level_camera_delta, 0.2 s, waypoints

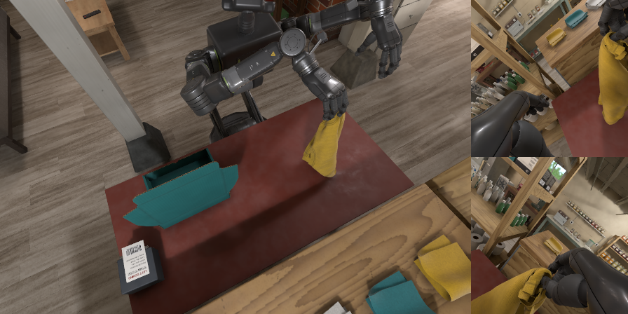R 255 563 455, 24 93 -26, 63 -36 -69, 0, tips 24 56 119, 21 72 125, 6 44 123, -12 55 122, -27 57 110. L 411 550 636, 0 100 0, -44 0 90, 96, tips 15 12 123, 21 -106 124, 4 -106 125, -13 -107 122, -28 -104 102. Base. Camera 932, -4 88 48, 100 5 0

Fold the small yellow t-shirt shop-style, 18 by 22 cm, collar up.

R498456486495495494500t496519487i500484496m499493496r500500500l500500500 L500500500 B500500500
